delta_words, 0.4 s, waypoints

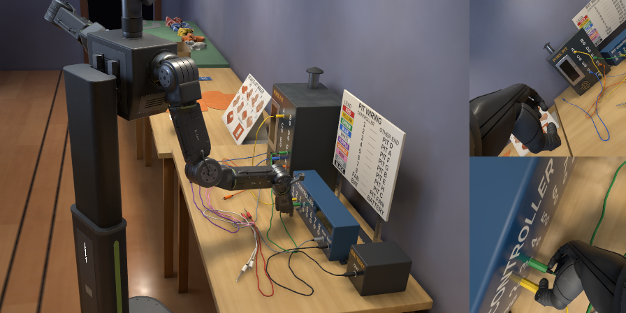R 260 949 1657, 23 47 85, 14 85 -51, 11, tips 15 23 91, 15 55 91, 5 37 61, -8 33 56, -18 33 49. L -251 640 2063, 33 94 8, -92 34 -21, 13, tips 14 -22 90, 14 -58 92, 5 -37 62, -8 -34 55, -18 -33 50. Base. Camera 994, 2 42 91, 100 -5 0

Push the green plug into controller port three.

R right 5 down 2 away 1 tipaway 0 close 1t500501500i500502501m500499502r500500502l500500500 L right 3 away 1 tipaway 0 open 1t500500500i500500500m500500500r500500500l500500500 B500500500
